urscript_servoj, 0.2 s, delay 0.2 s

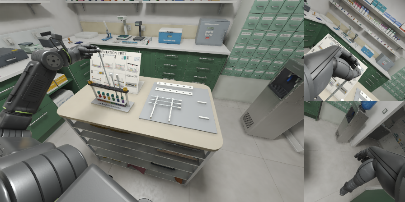R joints 4 124 5 133 83 -64 82, 415 -339 1111, 0 0 -100, 88 -48 0, 81, tips 13 -10 103, 18 89 104, 3 90 105, -11 90 102, -24 88 86. L joints 149 115 -114 105 79 -43 80, 463 562 1223, 85 -50 -17, -51 -86 -1, 8, tips 13 -29 104, 20 -49 105, 5 -49 105, -8 -34 49, -17 -32 45. Torso joints 718. Base. Head 31 42. Camera 123 45 1395, 63 39 -67, 52 -85 0
servoj([0.0757, 2.1576, 0.0887, 2.3269, 1.4489, -1.1201, 1.4315]) # right
rq_move(0) # right
set_thumb([0.013, -0.010, 0.103]) # right
set_index([0.018, 0.089, 0.104]) # right
set_middle([0.003, 0.090, 0.105]) # right
set_ring([-0.011, 0.090, 0.102]) # right
set_little([-0.024, 0.088, 0.086]) # right
servoj([2.6013, 2.0046, -1.9974, 1.8323, 1.3705, -0.7435, 1.3987]) # left
rq_move(231) # left
set_thumb([0.013, -0.029, 0.104]) # left
set_index([0.020, -0.049, 0.105]) # left
set_middle([0.005, -0.049, 0.105]) # left
set_ring([-0.008, -0.034, 0.049]) # left
set_little([-0.017, -0.032, 0.045]) # left
set_torso([0.718])
set_base([0.000, 0.000, 0.0000])
set_head([0.5498, 0.7302])

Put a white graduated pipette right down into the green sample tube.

servoj([2.5935, 2.0200, -2.0093, 1.8355, 1.3715, -0.7241, 1.3862]) # left
rq_move(255) # left
set_thumb([0.014, -0.037, 0.101]) # left
set_index([0.019, -0.044, 0.104]) # left
set_middle([0.005, -0.045, 0.104]) # left
set_ring([-0.008, -0.034, 0.048]) # left
set_little([-0.018, -0.033, 0.046]) # left
set_base([0.000, 0.000, 0.0004])
set_head([0.5512, 0.7302])
